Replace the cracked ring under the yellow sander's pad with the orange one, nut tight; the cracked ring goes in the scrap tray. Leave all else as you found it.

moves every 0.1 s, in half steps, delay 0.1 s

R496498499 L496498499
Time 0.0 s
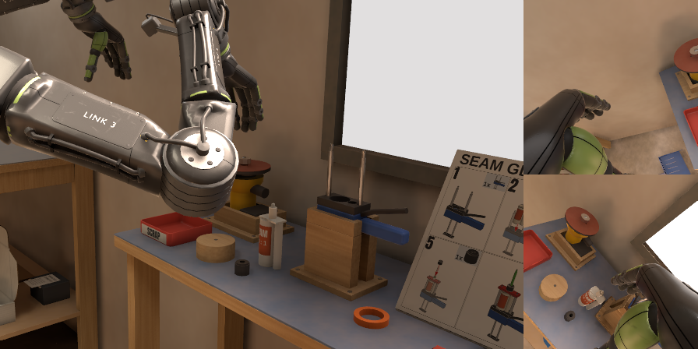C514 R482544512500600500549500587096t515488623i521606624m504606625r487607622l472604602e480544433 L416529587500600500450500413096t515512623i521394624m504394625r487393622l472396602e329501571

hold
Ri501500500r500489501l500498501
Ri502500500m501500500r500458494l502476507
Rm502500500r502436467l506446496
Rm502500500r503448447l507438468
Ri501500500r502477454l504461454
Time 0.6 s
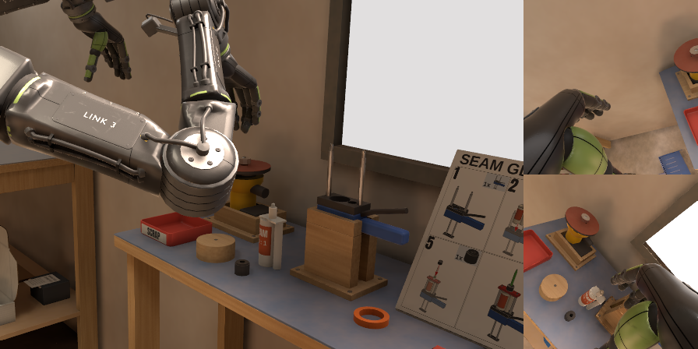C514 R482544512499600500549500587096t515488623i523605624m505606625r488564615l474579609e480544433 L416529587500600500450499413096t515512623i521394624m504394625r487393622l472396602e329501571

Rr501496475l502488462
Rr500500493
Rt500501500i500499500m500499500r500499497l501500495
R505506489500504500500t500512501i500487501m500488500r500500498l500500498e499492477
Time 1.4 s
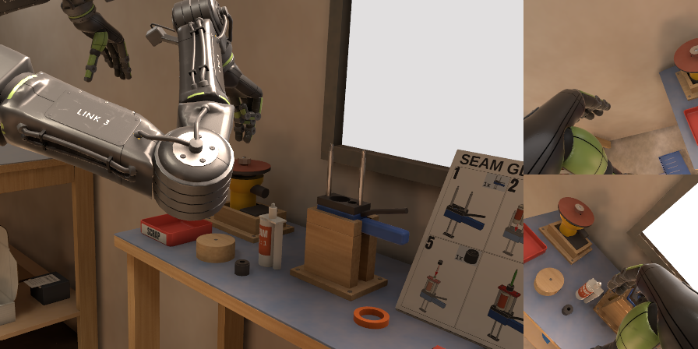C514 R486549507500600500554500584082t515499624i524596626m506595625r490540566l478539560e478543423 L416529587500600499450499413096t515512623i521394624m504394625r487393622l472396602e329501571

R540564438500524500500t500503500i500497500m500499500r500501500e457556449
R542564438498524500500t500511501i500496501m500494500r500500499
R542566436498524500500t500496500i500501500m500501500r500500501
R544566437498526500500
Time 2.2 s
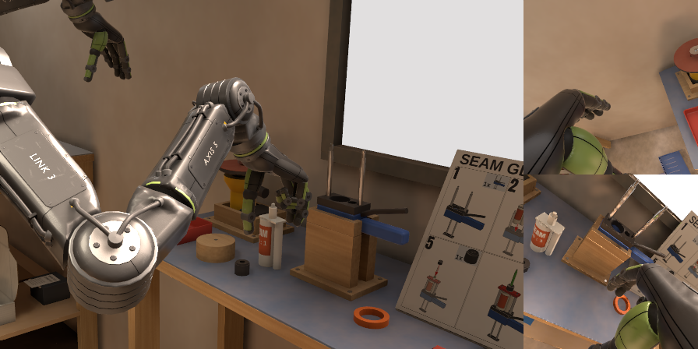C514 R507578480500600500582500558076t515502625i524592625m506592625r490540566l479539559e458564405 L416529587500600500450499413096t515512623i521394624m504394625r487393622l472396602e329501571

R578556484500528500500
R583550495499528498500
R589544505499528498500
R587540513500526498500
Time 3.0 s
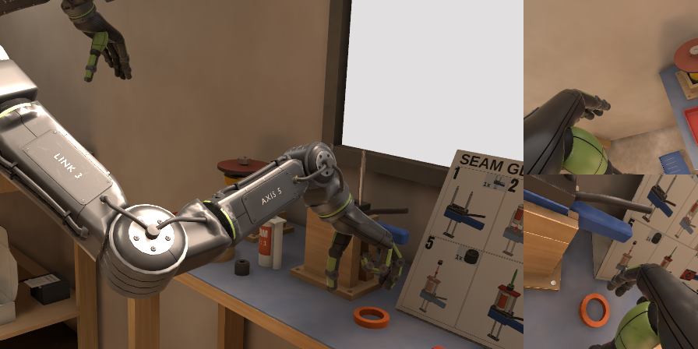C514 R543600479499600499597501523076t515501624i524592625m506593625r490540566l479539559e466565421 L416530587500600500450500413096t515512623i521394624m504394625r487393622l472396602e329501571

R511502505
hold
hold
hold
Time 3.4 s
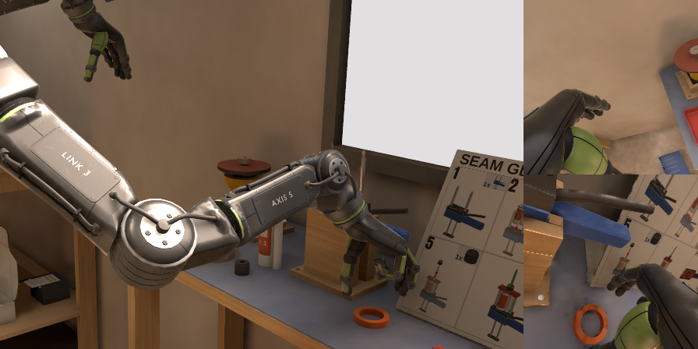C514 R548602480500600500598500518076t515501624i524592625m506593625r490540566l479539559e467565425 L416529587500600500450500413096t515512623i521394624m504394625r487393622l472396602e329501571

hold
hold
R496494501
hold
hold
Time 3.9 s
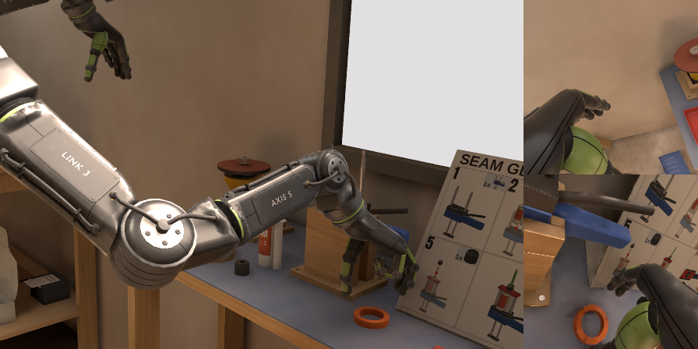C514 R547602480501600500598500518076t515501624i524592625m506593625r490540566l479539559e467565425 L416529587500600500450499413096t515512623i521394624m504394625r487393622l472396602e329501571

hold
R497510497500502500500t500504500i500498500m500499500
R495524495t500509501i500496501m500496500r500501498l500500499
R495534497500502500500t500501500i500499500m500498500r500501500l500500501
R497536497
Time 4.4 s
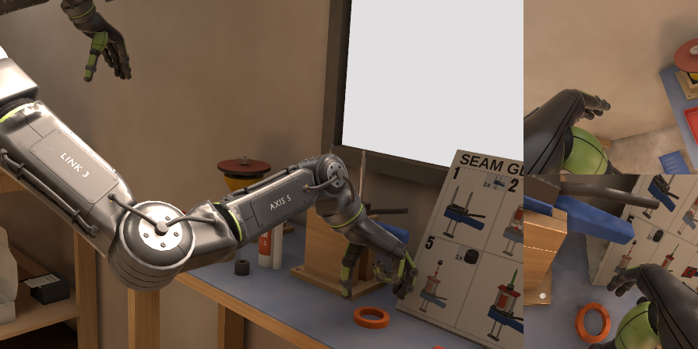C514 R547605480500600500598500518071t515505624i524590625m506591625r490540566l479539559e466566425 L416529587500600500450499413096t515512623i521394624m504394625r487393622l472396602e329501571

R496532499r500500501l500500501
R498522500t500505500i500495500m500494500
R498512500t500512500i500488500m500488500
R498500500500498500500i500488500m500488500
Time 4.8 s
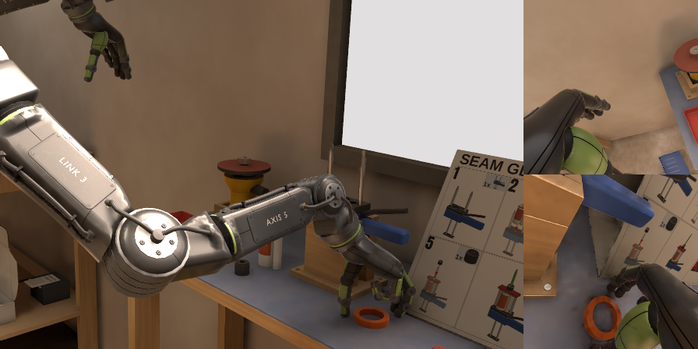C514 R547612480500600500599500517070t515504624i524590625m506589625r490541566l479539560e464568425 L416529587500600500450499413096t515512623i521394624m504394625r487393622l472396602e329501571

Rt500510500i500489500m500493500
Rt500502500i500500499m500499500r500500499l500500499
Rt500507499i500499500m500498499r500500497l500500497
Rt501511499i499498500m500496499l501500497
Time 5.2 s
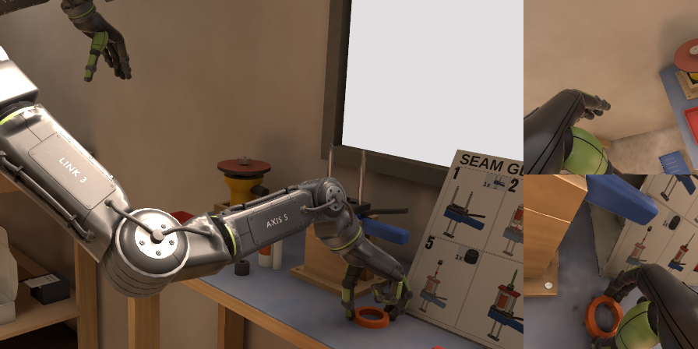C514 R547613480500600500598500518052t515512625i524579625m506580626r490541566l479539560e465568426 L416529587500600500450499413096t515512623i521394624m504394625r487393622l472396602e329501571

R496494499r500500497
R496480499t501511499i499493500m500492499r500500497l501501498
R496466499500496500500i500493499l501500498
R485458503500486500500r500500497l500500498
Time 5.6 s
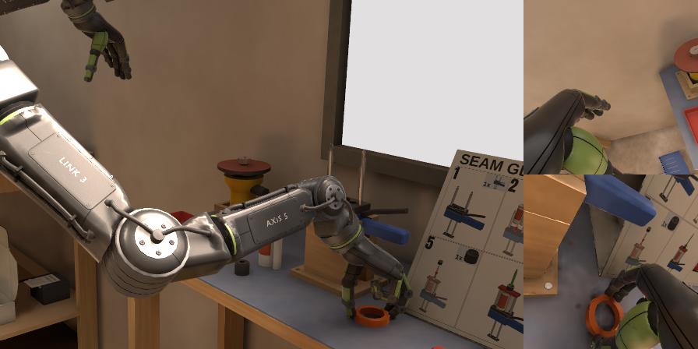C514 R547611479500600500598500518051t515514624i523580626m506581625r490540563l479540557e465568425 L416529587500600500450499413096t515512623i521394624m504394625r487393622l472396602e329501571

R467458502500478500500r500500497l500500498
R437462504500474500500
R412470506500472500500t500512499r500501497l500501498
R402476514500470500500
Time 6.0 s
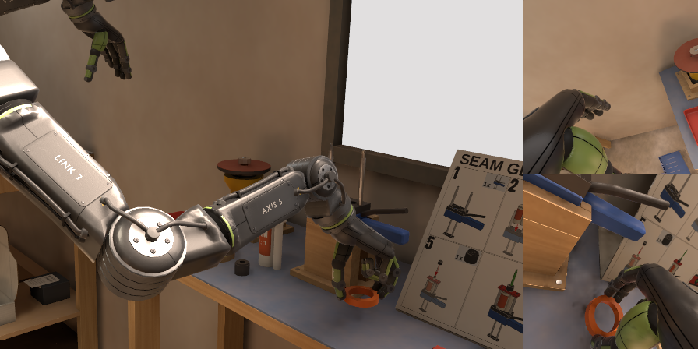C514 R540603480500600500595500532051t516514625i524579625m506580626r490540559l479540554e464567418 L416529587500600499450499413096t515512623i521394624m504394625r487393622l472396602e329501571

R400482523500468500500
R406486539500466502500i499495500r499501498l500501498
R413486553500466502500e498498493
R424484560500470502500
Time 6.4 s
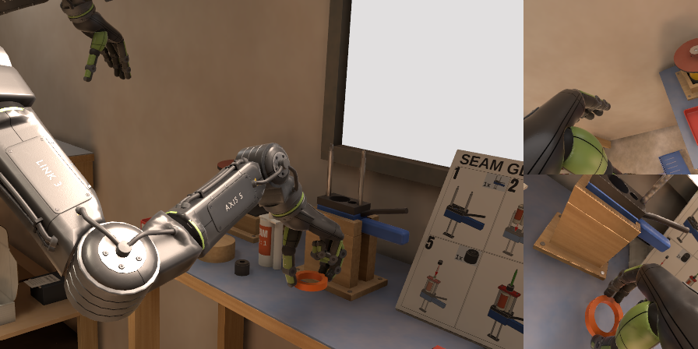C514 R519599485501600500585499553051t515514625i524579625m506579626r490541557l479541552e458568410 L416529587500600500450500413096t515512623i521394624m504394625r487393622l472396602e329501571

R436484561500474502500
R452486554502480500500
R468490540502486500500
R483494521
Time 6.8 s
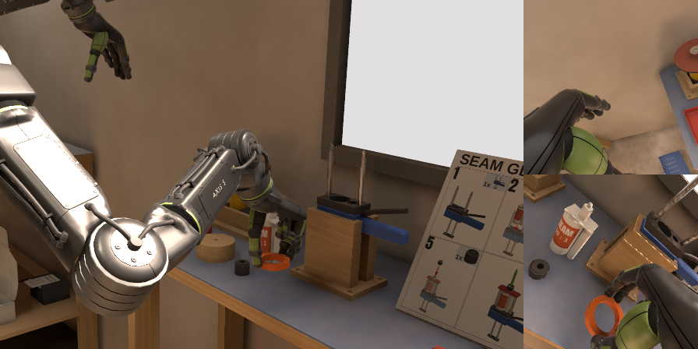C514 R505596498501600500572500569051t515514625i524579626m506579626r490542556l478542551e460568413 L416530587500600499450499413096t515512623i521394624m504394625r487393622l472396602e329501571

R494496507500498500500
hold
hold
B501500499
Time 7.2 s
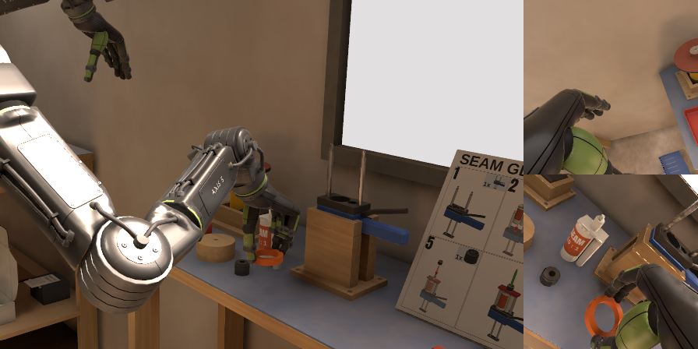C514 R503596501501600500570500571051t515514625i524579626m506579626r490542556l478542551e461568415 L416529587500600500450499413096t515512623i521394624m504394625r487393622l472396602e329501571

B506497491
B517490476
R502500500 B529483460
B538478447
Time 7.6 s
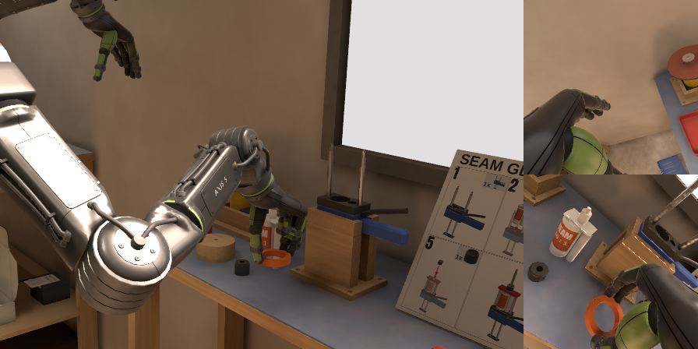C514 R508595496501600500574499568051t515514625i524579626m506579626r490542556l478542551e463568413 L425529586501600500446500416096t515512623i521394624m504394625r487393622l472396602e336501574

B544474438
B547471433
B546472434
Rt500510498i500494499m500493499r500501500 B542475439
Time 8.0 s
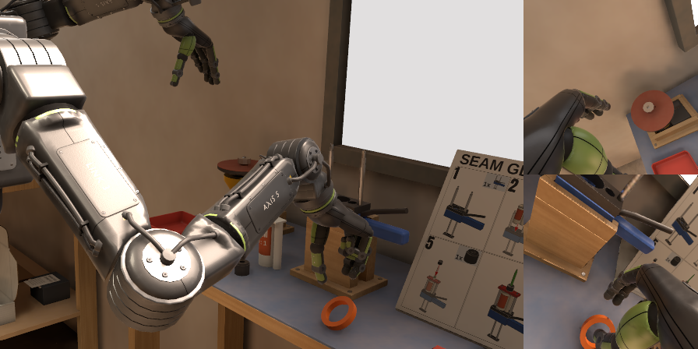C514 R534596476500600500585500552037t516523624i523575625m506574625r490542556l478542551e471568404 L470530581499600499431499428096t515512623i521394624m504394625r487393622l472396602e376501585

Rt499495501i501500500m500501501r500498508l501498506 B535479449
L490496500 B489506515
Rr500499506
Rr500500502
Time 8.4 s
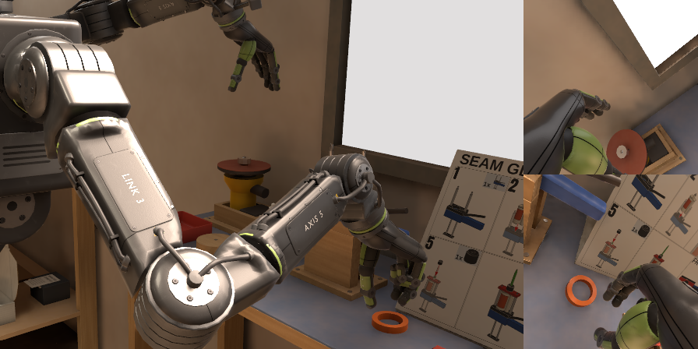C514 R547600466497600501589502545038t515521624i524574625m506574625r490540563l479539556e474568396 L494532574496600500425497434096t515512623i521394624m504394625r487393622l472396602e403501589

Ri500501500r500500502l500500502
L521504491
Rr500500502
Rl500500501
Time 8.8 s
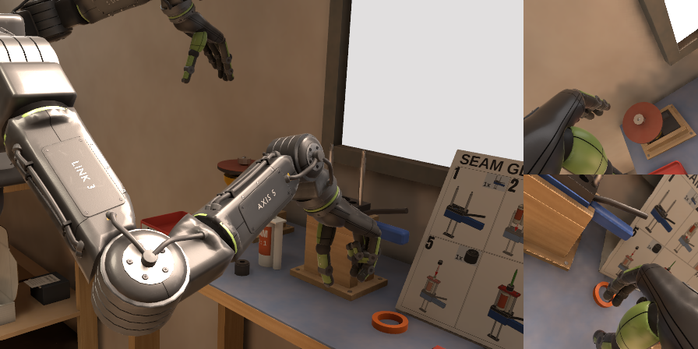C514 R535594470502600500587499549040t515519625i524575625m506574625r490540565l479539558e473568399 L474528577501600500428500431096t515512623i521394624m504394625r487393622l472396602e389501587

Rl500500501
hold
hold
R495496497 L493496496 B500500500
